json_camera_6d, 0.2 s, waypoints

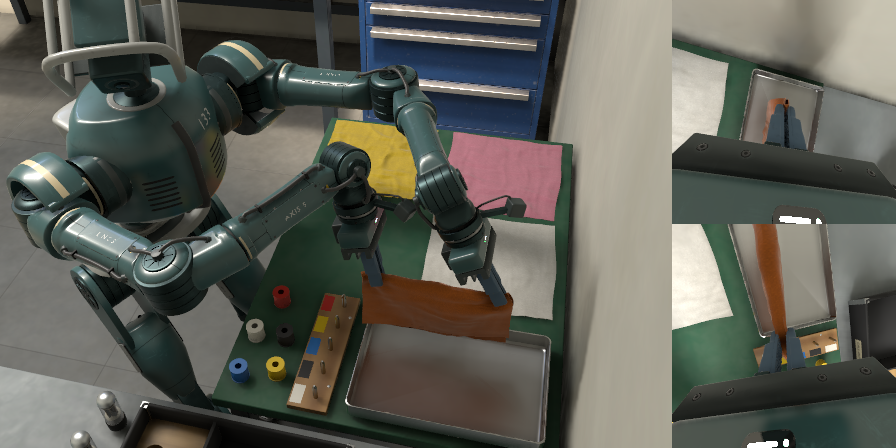R 67 85 1183, 26 83 50, -26 55 -79, 8. L 255 112 1134, 49 78 38, -27 56 -78, 3. Base. Camera 1076, -6 -71 -70
{"right": {"position": [0.067, 0.085, 1.183], "rotation": [0.931, -0.072, -0.359, -0.261, 0.555, -0.790], "gripper": 0.008}, "left": {"position": [0.255, 0.112, 1.134], "rotation": [0.829, -0.278, -0.486, -0.273, 0.556, -0.785], "gripper": 0.003}, "base": [0.000, 0.000, 0.000]}

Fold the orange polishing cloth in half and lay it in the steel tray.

{"right": {"position": [0.085, 0.119, 1.152], "rotation": [0.935, -0.089, -0.343, -0.254, 0.507, -0.824], "gripper": 0.004}, "left": {"position": [0.273, 0.146, 1.104], "rotation": [0.846, -0.307, -0.436, -0.265, 0.467, -0.843], "gripper": 0.004}, "base": [0.000, 0.000, 0.000]}
